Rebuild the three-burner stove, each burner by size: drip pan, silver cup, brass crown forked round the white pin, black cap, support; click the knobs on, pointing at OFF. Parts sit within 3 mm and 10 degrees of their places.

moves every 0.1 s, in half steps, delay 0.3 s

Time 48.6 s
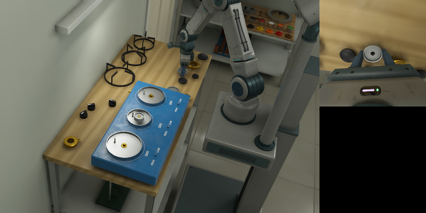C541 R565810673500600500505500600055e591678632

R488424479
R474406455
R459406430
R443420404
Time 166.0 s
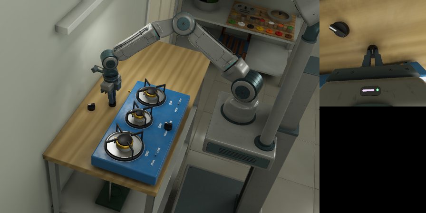C541 R479806597510599495541501591011e548707618

R514410497e533450495
R531406495500498500500e543440496
R557404491e562424498
R588406488500496498500e583412496
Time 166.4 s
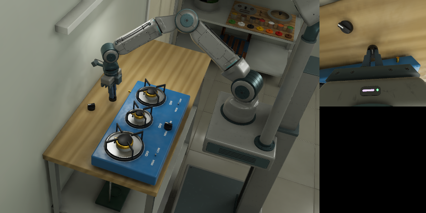C541 R480794597509599495541501591011e553700618

R612416485500494498500e601406490
R626432482500494500500e612408483
R632460481500494498500e613418475
R634482481500494498500e608428464
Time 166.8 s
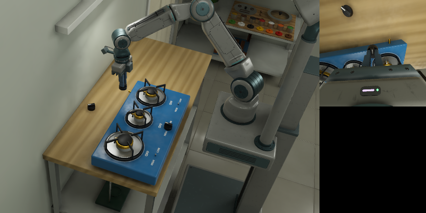C541 R496775595509599496538500592011e569683617

R634496481500494498500e605438452
R634502481500494498500e605442436
R632512481500494498500e596450421
R624526482498494498500e583460412
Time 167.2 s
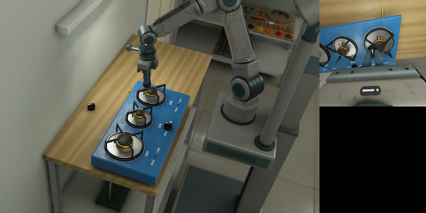C541 R520769592509600497535500594011e587670612

R602542486498496500500e553478431
R575554489500496500500
R545556494
R522550496
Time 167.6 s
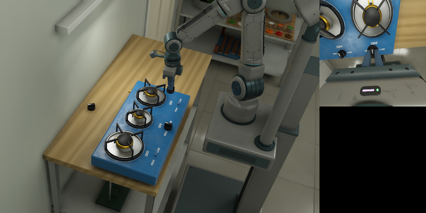C541 R548774588510599497531500595011e609659593

R508532499
R500516500
R500506500
hold
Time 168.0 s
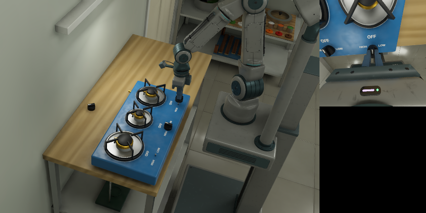C541 R555784587510599497530500595011e607660597

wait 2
R500502500
R500504500498500500500
R500506500
R500508500
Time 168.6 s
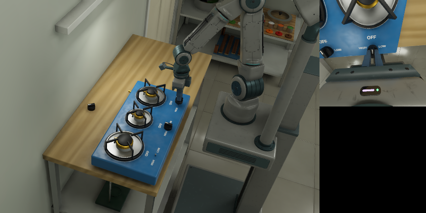C541 R555785587510599497530500595011e606660598

R500510500
R500510500
R500510500
R500510500
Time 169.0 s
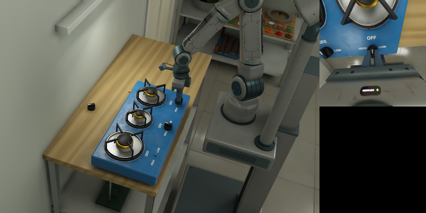C541 R555787587510599496530500595011e604661600

R500510500
R500508500
R500506500
hold
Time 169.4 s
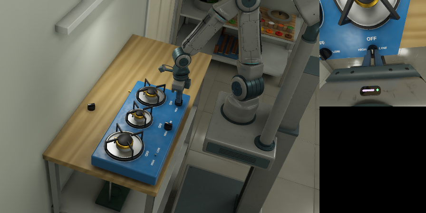C541 R555789587510599496530500595011e603662602

hold
R500510500
R500516500
R500520500
R500524500
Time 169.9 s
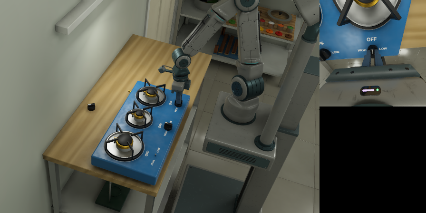C541 R555789587510599497530500595011e601662603

R500526500
R500526500500500500500
hold
hold
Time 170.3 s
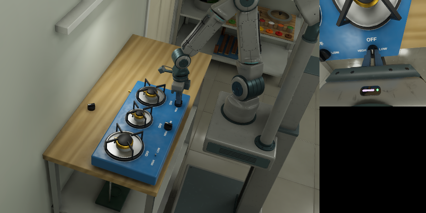C541 R555790587510599497530500595011e601662603

R500520500
R500512500
R500506500
R500500500
R500498500
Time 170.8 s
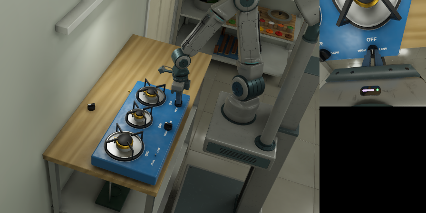C541 R555790587511599497530500595011e601662603

hold
hold
R500498500500500500513
hold
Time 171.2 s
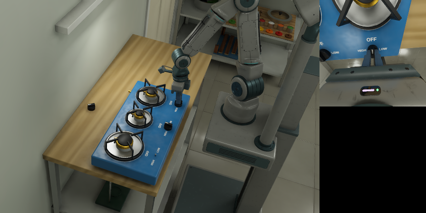C541 R555790587510599497530500595011e601662602

hold
hold
R500500500
R500490500
R498478500
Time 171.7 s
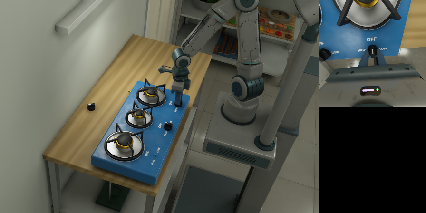C541 R555789587510599497530500595024e602662602

R490454501500498500500e535488471
R476438500500494502500e538486463
R445444503502488504500
R415462502502482504500
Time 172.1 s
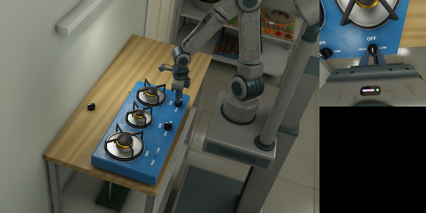C541 R554785587510599497530500596024e606660599

R385484505499478506500
R369496505501474508500
R359500502501472508500
R355502500501470508500e398562554
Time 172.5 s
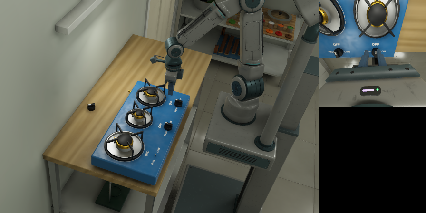C541 R538776588507600498518500598024e601663604

R355502502501470510500e401566543
R357502504501470512500e405568531
R355506502499472510500
R355516502499472510500
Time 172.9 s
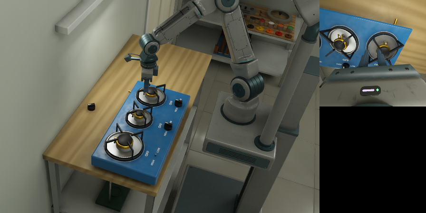C541 R509776588502600500497501600024e580675615

R355536502499470510500
R361552501499470512500
R375568502499474510500e412608492
R395574502499478508500
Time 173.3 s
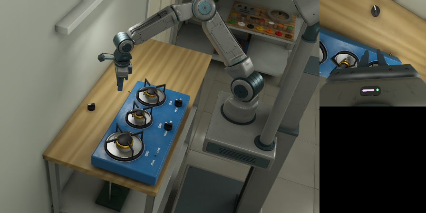C541 R479779588496600498477501597024e560692617

R428570501497486506500
R458556500499492506500
R482534500500496504500
R494516501
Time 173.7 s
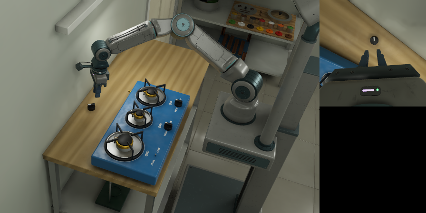C541 R457793588492600496462501593024e544712614

hold
hold
hold
R500504500
